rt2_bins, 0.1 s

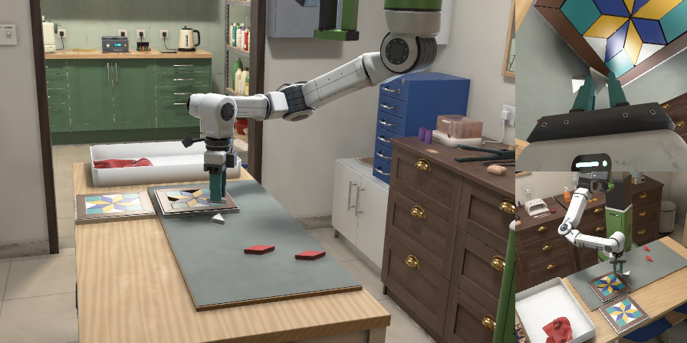R 634 374 66, 0 0 -100, 52 -86 0, 27. Base. Camera -450 1380 565, 66 -70 -28, -72 -69 2

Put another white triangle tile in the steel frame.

0 140 132 128 129 129 103 192 128 128 128
